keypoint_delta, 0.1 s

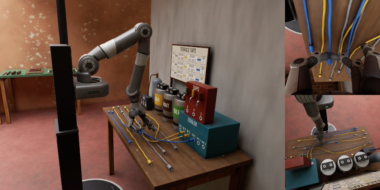R -8 632 1283, 17 97 -19, 89 -7 46, 0, tips 0 -20 159, 30 95 176, 0 3 161, -30 93 177. Base. Camera 696, 0 28 96, 100 -2 0

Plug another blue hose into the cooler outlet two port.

R500495500t500510495i500499500m500487491r500500500 B500500500
